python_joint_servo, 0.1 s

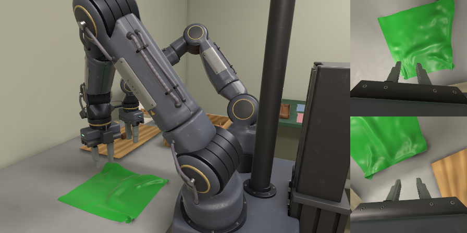R joints -2 41 18 95 -38 58 -30, 486 -111 132, 0 0 -100, 94 -34 0, 37. L joints -11 33 8 105 -30 52 19, 437 110 143, 0 0 -100, -33 -94 0, 37. Torso joints 530. Base. Camera -66 627 510, 42 -86 -30, -90 -44 1
right.servo_j([-0.029, 0.720, 0.322, 1.654, -0.658, 1.013, -0.521])
right.gripper.move(0.037)
left.servo_j([-0.191, 0.583, 0.139, 1.836, -0.522, 0.911, 0.334])
left.gripper.move(0.037)
torso.move(0.530)
base.move(0.000, 0.000, 0.000)

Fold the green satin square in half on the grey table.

right.servo_j([-0.029, 0.717, 0.320, 1.661, -0.658, 1.004, -0.514])
left.servo_j([-0.194, 0.584, 0.136, 1.837, -0.526, 0.909, 0.339])
